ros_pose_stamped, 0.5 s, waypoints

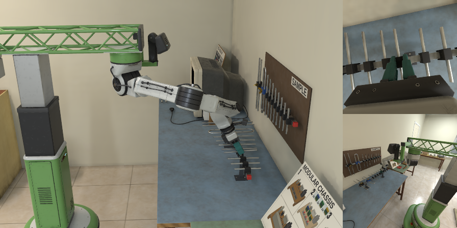R 863 -7 133, 49 1 -87, 3 -100 1, 18. Base. Camera 540 -1680 978, -1 93 -36, 100 0 -2
pose: {position: {x: 0.8628, y: -0.0065, z: 0.1328}, orientation: {x: -0.968, y: -0.014, z: -0.251, w: 0.000}}
gripper: {position: 0.0176}
base: {forward: 0.0000, left: 0.0000, turn_left: 0.000}

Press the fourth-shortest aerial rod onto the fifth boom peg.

pose: {position: {x: 0.8645, y: -0.0102, z: 0.1380}, orientation: {x: -0.974, y: -0.014, z: -0.225, w: 0.001}}
gripper: {position: 0.0082}
base: {forward: 0.0003, left: 0.0001, turn_left: -0.001}
